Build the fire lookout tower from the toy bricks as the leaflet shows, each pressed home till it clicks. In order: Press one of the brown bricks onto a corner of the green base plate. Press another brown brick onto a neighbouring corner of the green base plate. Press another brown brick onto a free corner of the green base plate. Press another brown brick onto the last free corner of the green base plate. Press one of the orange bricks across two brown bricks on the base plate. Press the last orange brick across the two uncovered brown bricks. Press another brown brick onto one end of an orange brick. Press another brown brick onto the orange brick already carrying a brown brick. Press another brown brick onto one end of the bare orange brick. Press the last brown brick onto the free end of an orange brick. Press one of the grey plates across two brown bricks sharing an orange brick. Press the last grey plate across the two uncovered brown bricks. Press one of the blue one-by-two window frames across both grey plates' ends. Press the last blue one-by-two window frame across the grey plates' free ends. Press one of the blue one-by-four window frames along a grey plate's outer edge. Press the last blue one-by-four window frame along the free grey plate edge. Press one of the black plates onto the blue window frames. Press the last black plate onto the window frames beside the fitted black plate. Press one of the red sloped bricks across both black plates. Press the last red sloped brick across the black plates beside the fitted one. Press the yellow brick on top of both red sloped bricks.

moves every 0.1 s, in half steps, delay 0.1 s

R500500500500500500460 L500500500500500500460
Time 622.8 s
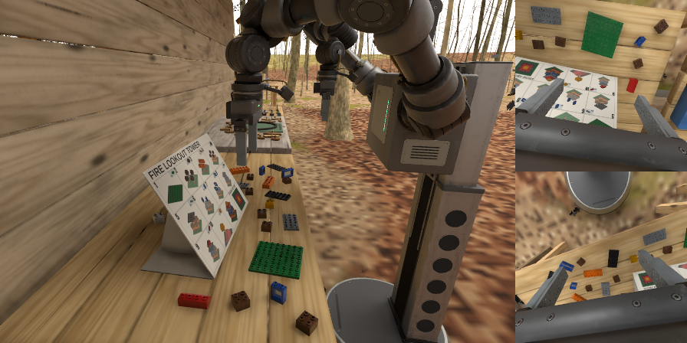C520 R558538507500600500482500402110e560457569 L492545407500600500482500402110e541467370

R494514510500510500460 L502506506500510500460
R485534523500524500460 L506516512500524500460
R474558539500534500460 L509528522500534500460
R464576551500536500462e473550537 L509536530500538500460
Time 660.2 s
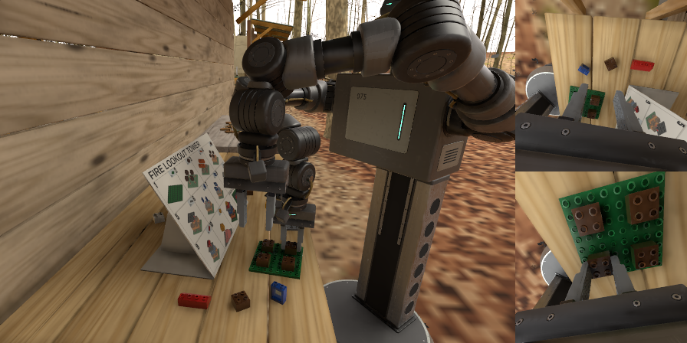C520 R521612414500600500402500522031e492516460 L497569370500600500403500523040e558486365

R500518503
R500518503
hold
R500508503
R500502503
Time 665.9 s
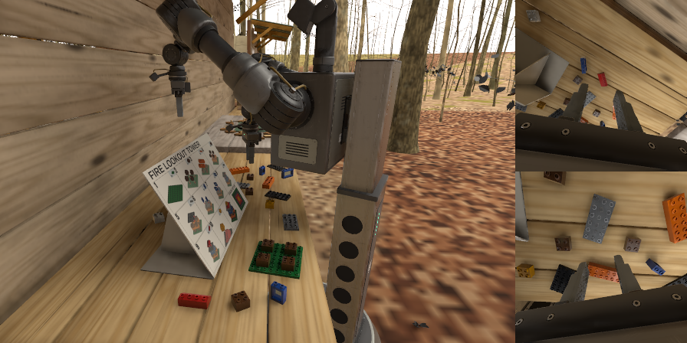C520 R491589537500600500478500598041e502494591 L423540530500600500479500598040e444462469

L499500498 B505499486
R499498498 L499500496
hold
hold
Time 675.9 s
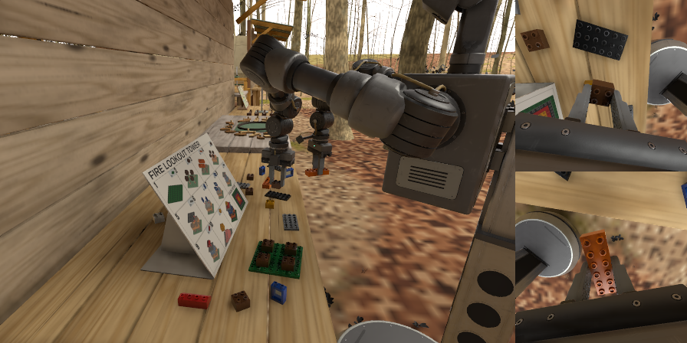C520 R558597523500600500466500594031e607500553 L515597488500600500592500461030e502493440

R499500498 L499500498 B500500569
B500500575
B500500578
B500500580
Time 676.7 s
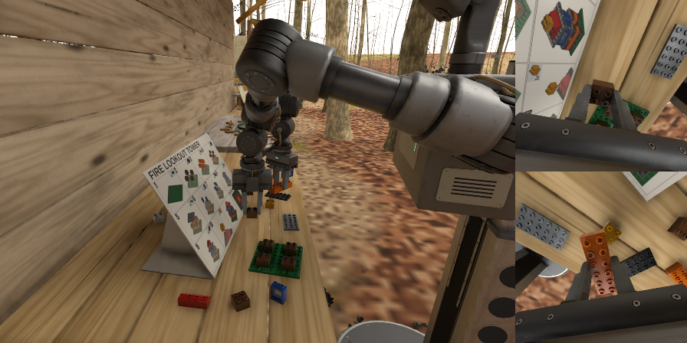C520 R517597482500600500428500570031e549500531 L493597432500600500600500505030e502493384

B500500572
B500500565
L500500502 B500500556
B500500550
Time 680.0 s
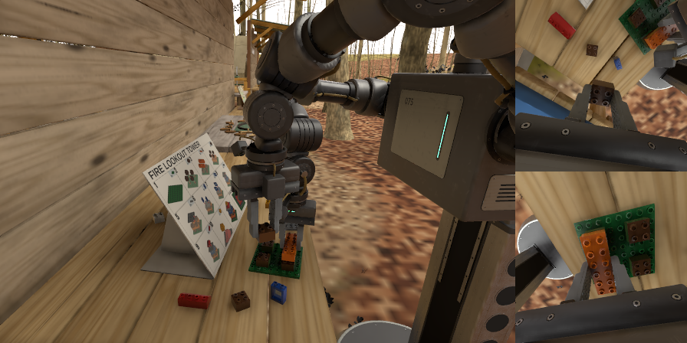C520 R519606406500600500402500522031e512508459 L500569364500600500593500537030e535472319

R499500502
R499502502
R501504502
R502508501
R500510500
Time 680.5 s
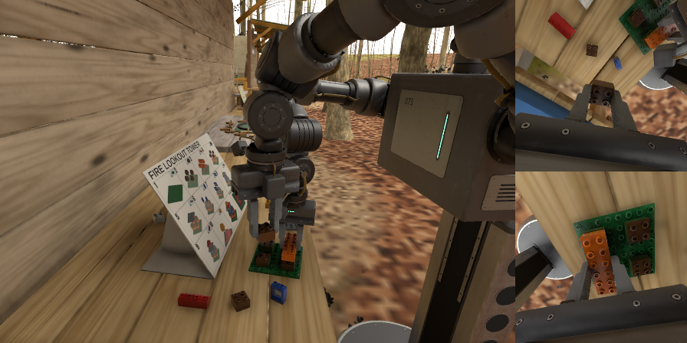C520 R519606406500600500402500522031e512508459 L500569364500600500593500537030e535472319

R501508498
R502504499
R502500501
R501500504
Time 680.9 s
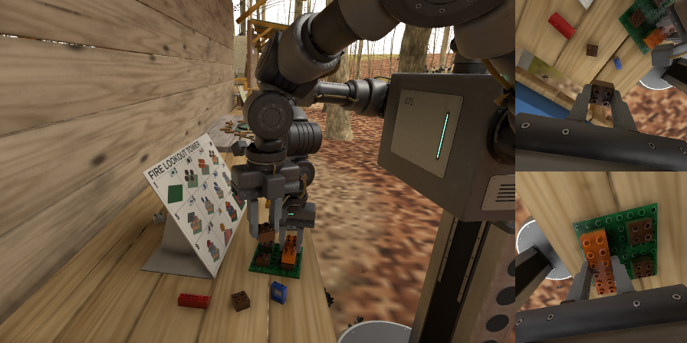C520 R519607406500600500402500522031e512509459 L500569364500600500593500537030e535472319

R499500504
R498502501
R497502497
R499504496
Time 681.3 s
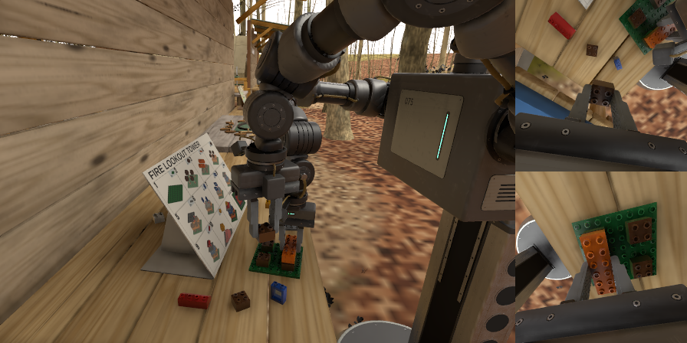C520 R519608407500600500402500522031e512509460 L500569364500600500593500537030e535472319

R501514498
R502524501
R501524502
hold
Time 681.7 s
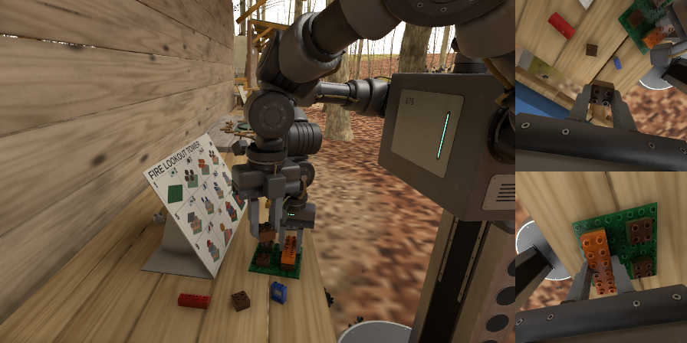C520 R519608406499600500402499522031e512510459 L501568364500600500593500537030e535472319

R501512502
R501506502
R502504501
hold
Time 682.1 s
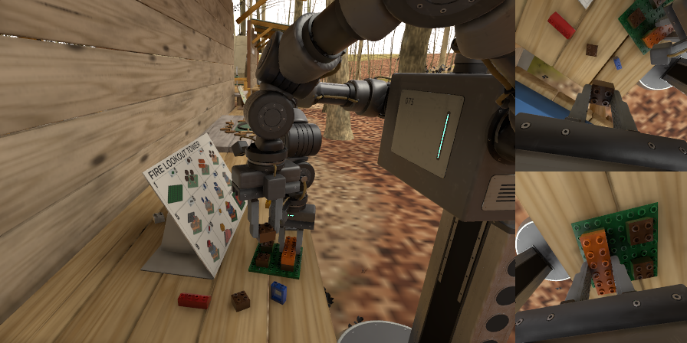C520 R519609406499600500402499522031e512510459 L500569364500600500593500537030e535472319

hold
R500500500500500500500
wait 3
R500500500500500500519
hold
hold
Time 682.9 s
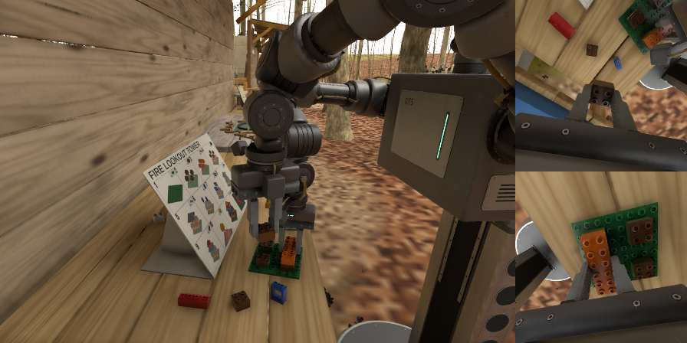C520 R519609406499600500402499522031e512510459 L500569364500600500593500537030e535472319

hold
hold
hold
R502490501
R502468501501498498500
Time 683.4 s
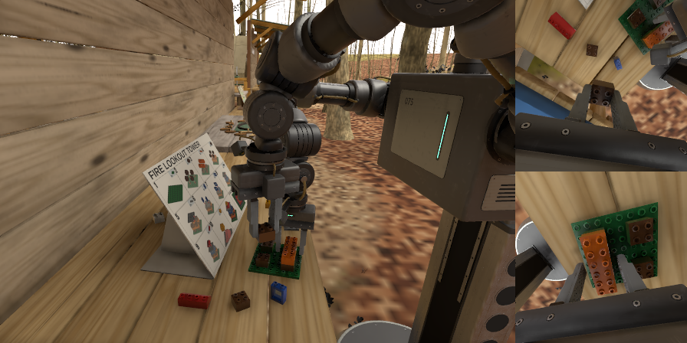C520 R519609406499600500402499522050e512510459 L500569364500600500593500537030e535472319

R500448515
R498442543500500500500
R497452576
R494470598500502500500
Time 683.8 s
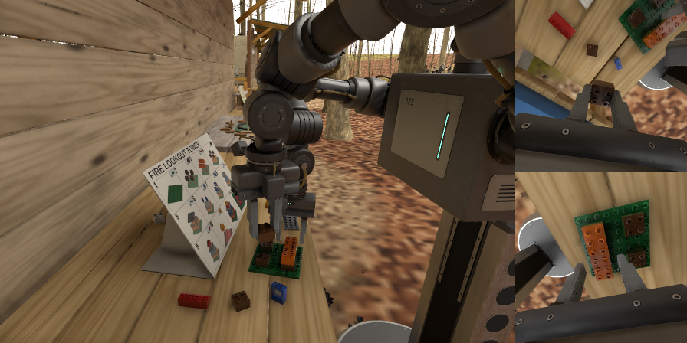C520 R519600410500600500402500521050e512504464 L500569364500600500593500537030e535472319

R493488608
R493498610501502498500
R492498612e510492607
R494498613500502500500e518492609
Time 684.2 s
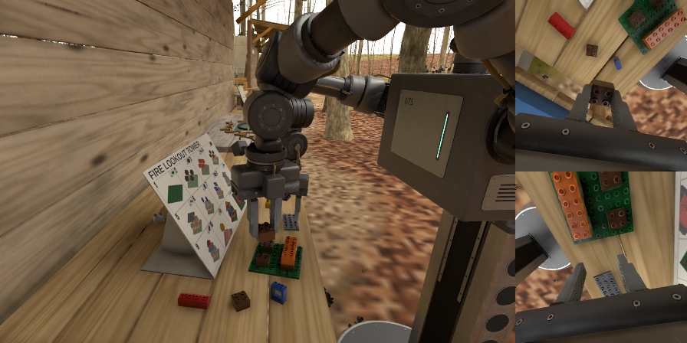C520 R518596430500600500403500522050e511500485 L500569364500600500593500537030e535472319

R495500611e524494611
R495502611
R493500610502502501500
R492500612
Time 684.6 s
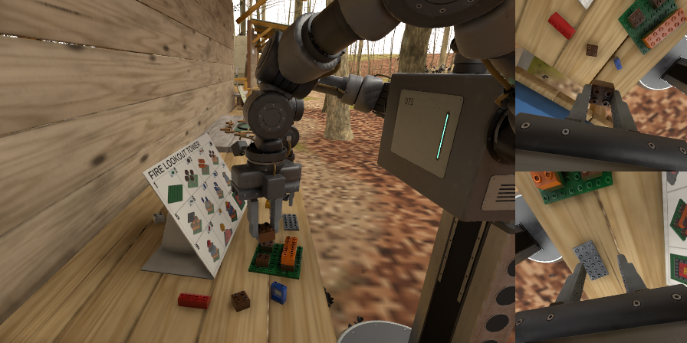C520 R516596453500600499403500523050e516499507 L500569364500600500593500537030e535472319

R493500610
R494500613501502498500e558502602
R494500613e562502593
R493500610500502500500e567504590
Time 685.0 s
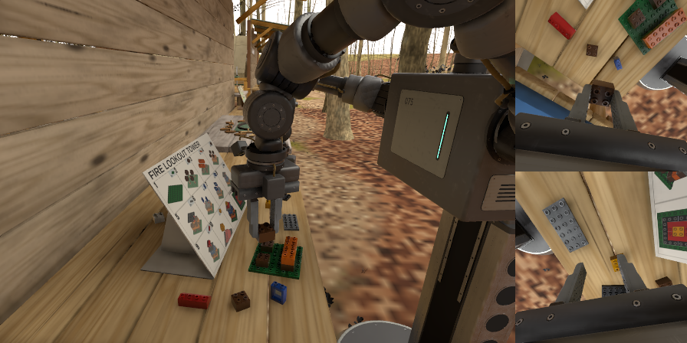C520 R515596476500600500403500524050e526500529 L500569364500600500593500537030e535472319

R495500611
R492500612
R494500613502502501500
R492500612
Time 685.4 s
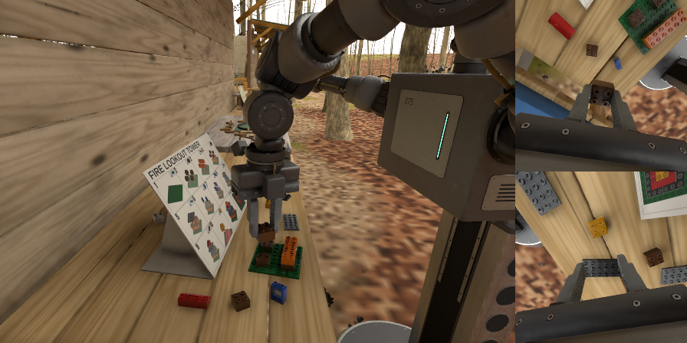C520 R514596498500600499403500525050e540502547 L500569364500600500593500537030e535472319

R493500608 L500500500
R495504611500502500500e566512546
R494506607
R494512598502502501500
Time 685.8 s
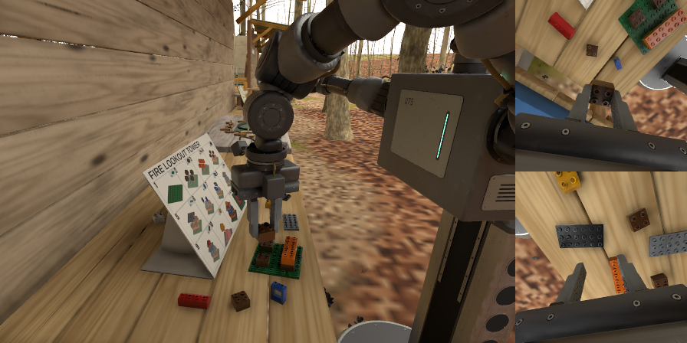C520 R512597521500600499404500526050e555505558 L500569364500600500593500537030e535472319

R495522580502502501500
R497532553
R497532526
R499520510
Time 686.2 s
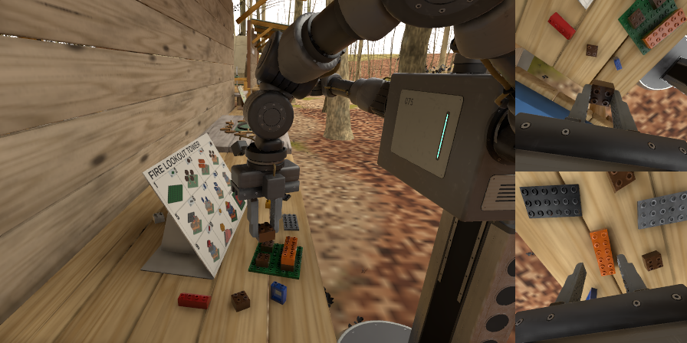C520 R511601537500600499404500528050e562509563 L500569365500600500593500537030e535472319

R499506502
hold
hold
hold
R501528498
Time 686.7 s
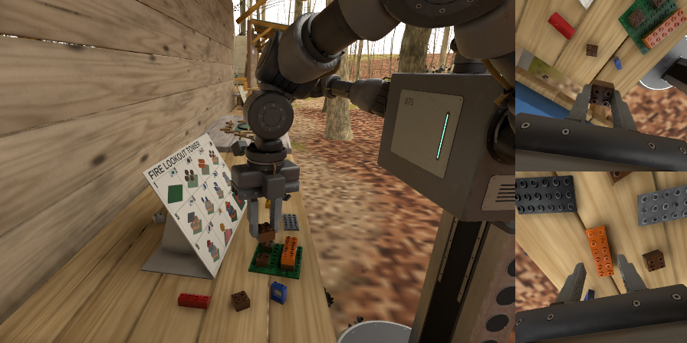C520 R511603539500600500404500528050e562510563 L500569364500600500593500537030e535472319

R501552498e488526497
R502560501e488536497
R499546502500502500500e496534501
R500526500
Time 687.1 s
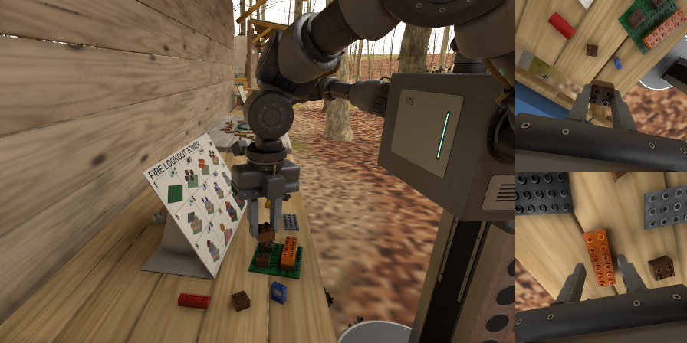C520 R511611538500600500404500528050e560514562 L500569364500600500593500537030e535472319

hold
hold
hold
hold
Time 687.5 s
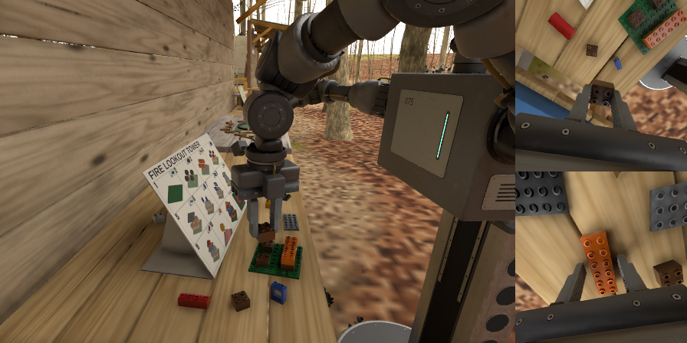C520 R511615538500600500404500528050e559517562 L500569364500600500593500537030e535472319

R499500502500500500460
R500500500500500500460
R500500500500500500460
R501500498500500500469
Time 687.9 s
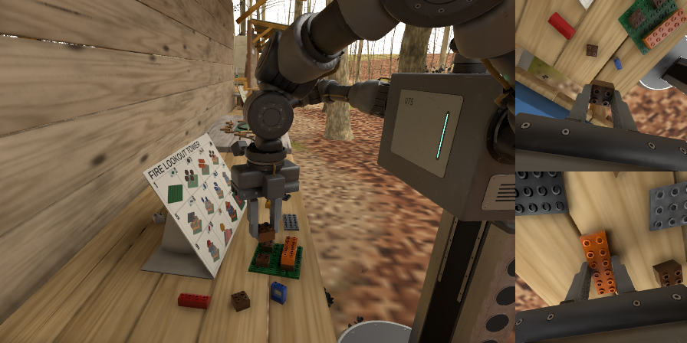C520 R511615538500600500404500528031e559517562 L500569364500600500593500537030e535472319

hold
hold
R501486498
R500460494
R498446470500498500500
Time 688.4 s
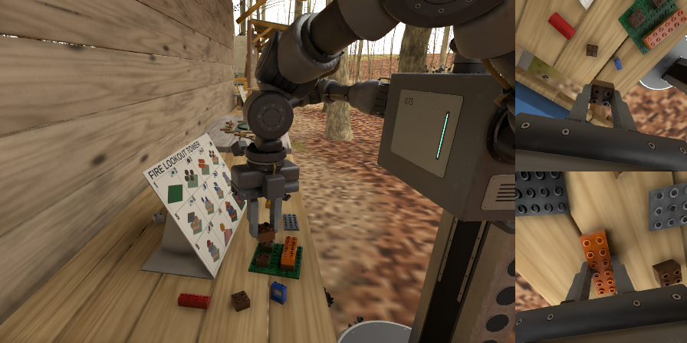C520 R511613538500600500404500528031e560516562 L500569364500600500593500537030e535472319

R497450432
R494464400
R493476388
R492484383500498500500e432482453
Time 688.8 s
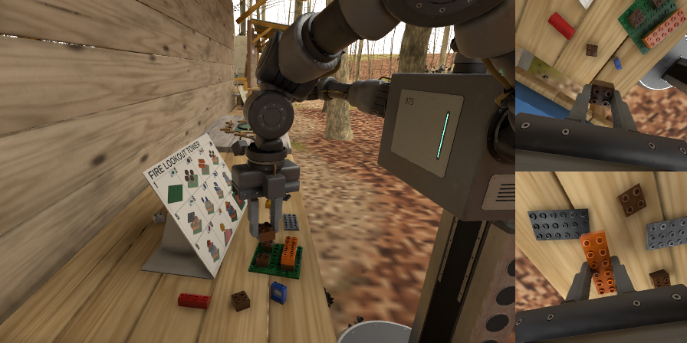C520 R510604524499600500404499528031e556513560 L500569364500600500593500537030e535472320

R494488386e427482443
R494488386498498499500e427484437
R494490384498498499500e428488433
R494492386e429490423
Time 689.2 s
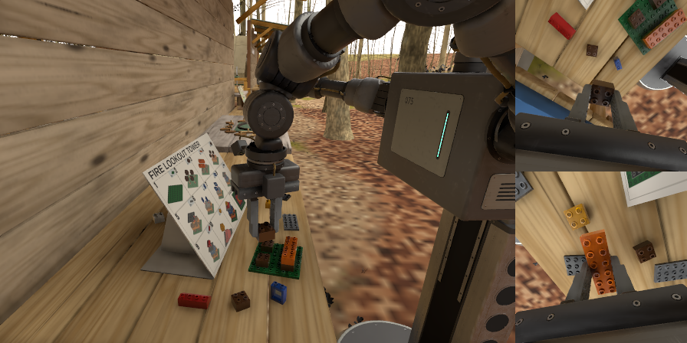C520 R509601501500600500404500526031e541509549 L500569364500600500593500537030e535472320

R492490383500498500500
R492488383
R494490384
R494490386498498499500e445478396
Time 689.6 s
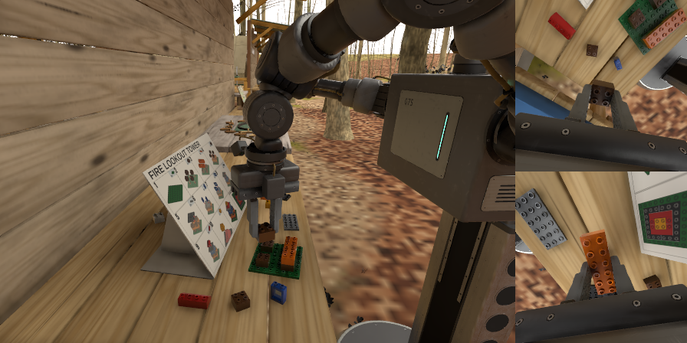C520 R507599477500600501403500525031e527507532 L500569364500600500593500537030e535472320

R494490386e452470394
R493488388500498500500e459474392
R494490386500498500500e465488392
R492490385
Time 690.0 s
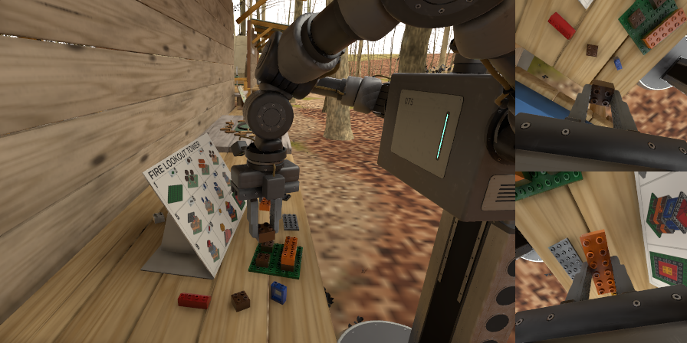C520 R506597454500600501403500524031e516503511 L500569364500600500593500537030e535472320

R492490383
R494490384500498500500
R494492386
R495496390498498501500
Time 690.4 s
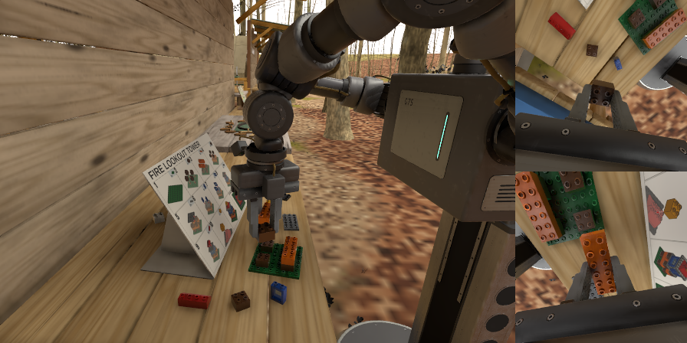C520 R505596430500600501403500523031e511502488 L500569364500600500593500537030e535472320

R495504396498498501500
R495516417
R496530449
R498530477
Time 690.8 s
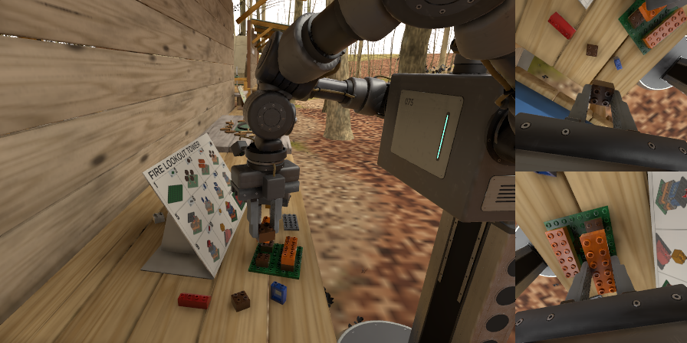C520 R504597411500600500403500522031e511504469 L500569364500600500593500537030e535472320

R500518494
hold
hold
hold
R499510502500498500500
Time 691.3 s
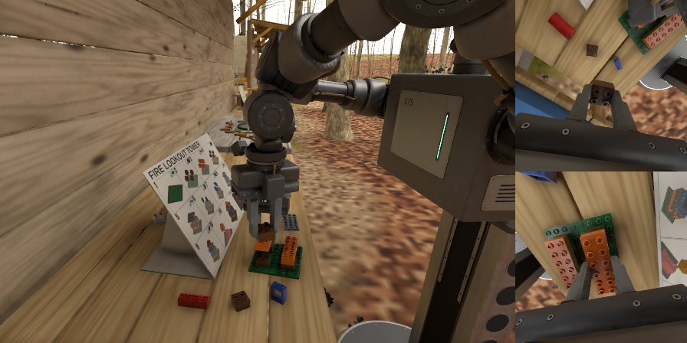C520 R504601410500600500403500522031e511508465 L500569364500600500593500537030e535472319

R499522502
R499528502
R500524500
R501518498
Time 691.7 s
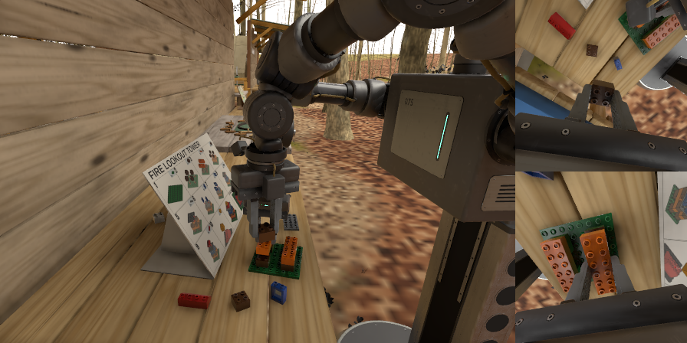C520 R503604410500600500402500521031e511510465 L500569364500600500593500537030e535472319

R500514500
R499508502
hold
R501500502
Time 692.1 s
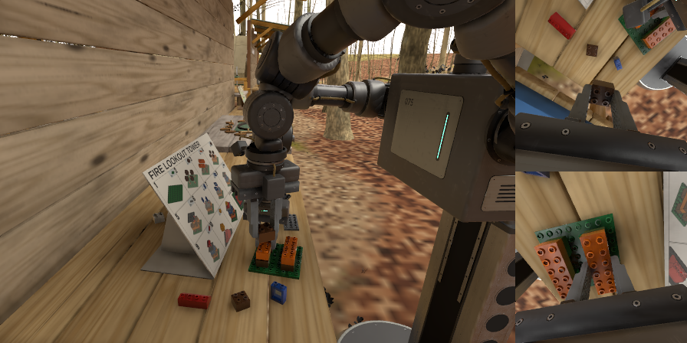C520 R503607410500600500402500521031e510512465 L500569364500600500593500537030e535472319

R504500501
R502500499
R501502496
R499502498
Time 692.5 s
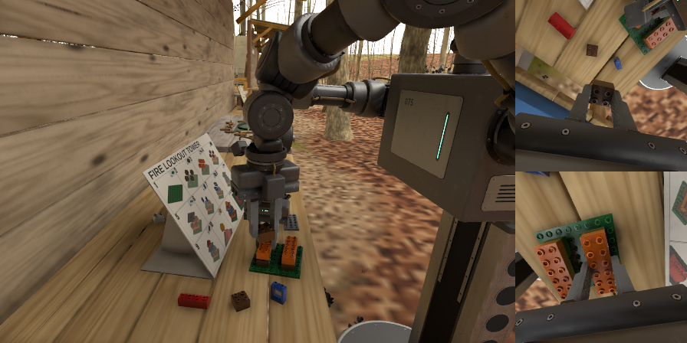C520 R504607410500600500402500521031e510512465 L500569364500600500593500537030e535472319

R496504499
R498514501
R499526502
R501526502e499510496
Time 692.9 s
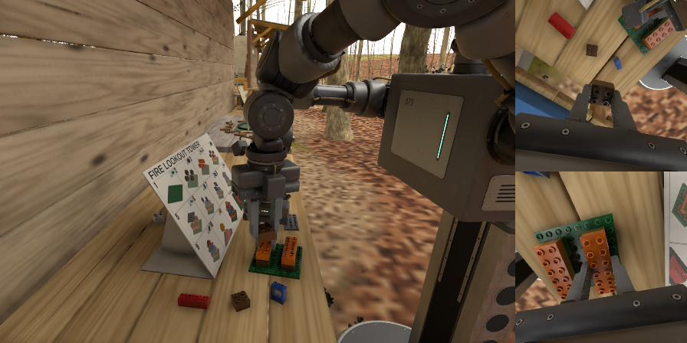C520 R503608410500600500402500521031e510513464 L500569364500600500593500537030e535472319

hold
R501512502
R501506502
R501504502
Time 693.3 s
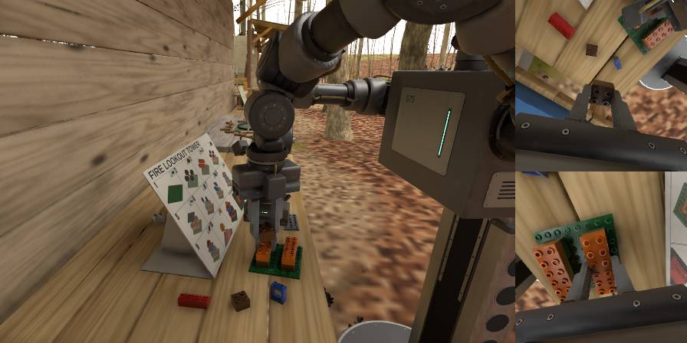C520 R503608410499600499402499521031e510512464 L501569364500600500593500537030e534472320

hold
hold
R500500500500500500500
hold
hold
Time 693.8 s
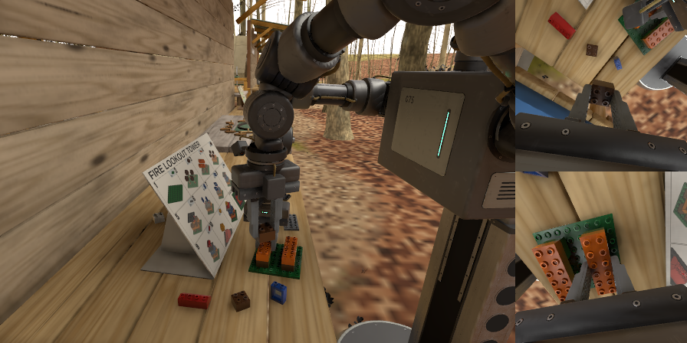C520 R503608410499600499402500521031e510512464 L500569364500600500593500537030e534472319

hold
R500500500500500500519
hold
hold
hold
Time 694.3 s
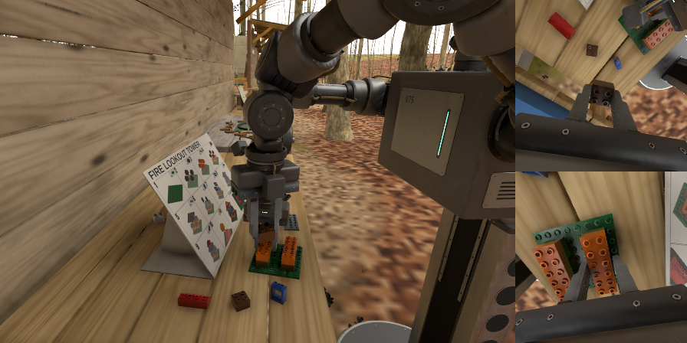C520 R503608410499600499402500521043e510512464 L500569364500600500593500537030e534471319

R502490501 L501502502500498500500
R502468501501502498500 L504504509500490500500
R500448515501508498500 L508508517500484500500
R495442546500518500500 L512510524500480500500
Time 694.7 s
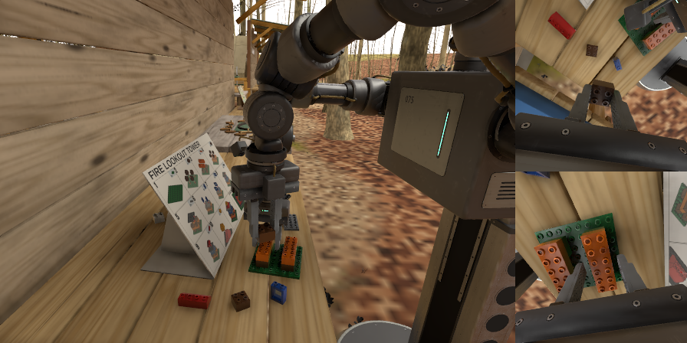C520 R504606410500600500402500522050e510510464 L500569365500600500592500539030e534472320

R494454579502526501500 L512514529500480500500
R491472602500530500500 L513516535500480500500
R491488610500530500500 L514518539500482500500
R490496614500530500500 L517520540500482500500
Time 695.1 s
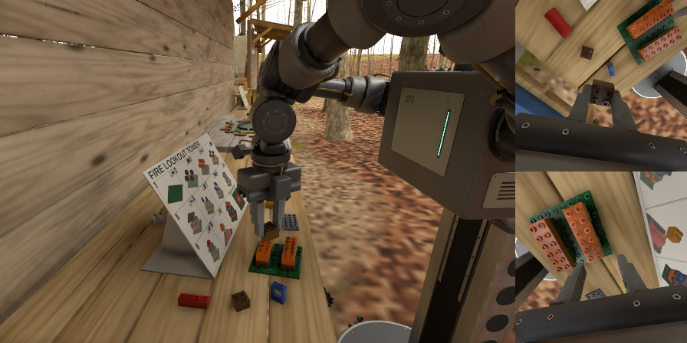C520 R502597423500600500407500537050e510504479 L503572370500600500586500552030e532474323

R488498611501530498500 L517520540500482500500
R490500614501530498500 L517518540502480501500
R490500612502530501500e525496599 L517520540502480501500
R492500614502530501500e531496594 L517520540500480500500
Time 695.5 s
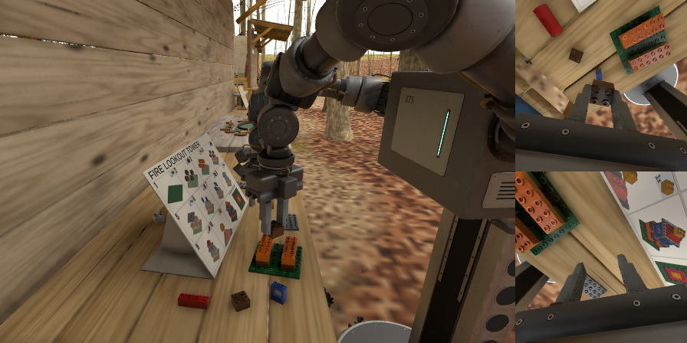C520 R500596446500600499417500556050e513504501 L506576379500600500578500562030e529477328

R491500610500530500500e536496592 L517520540500482500500
R490500612500530500500 L517520540500482500500
R490500612500530500500 L517520540500482500500
R490500612500530500500 L519520541500482500500
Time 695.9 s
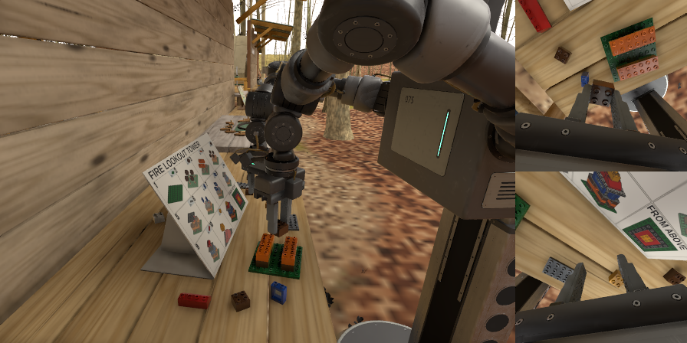C520 R498596468500600500431500572050e520504520 L509580387500600500569500572030e526480335

R490500612502530499500 L517520540500480500500
R490500612502530499500 L517518540500480500500
R490500612500530500500 L517520540500480500500
R490500612500530500500e551502561 L517520540502482501500e494514542
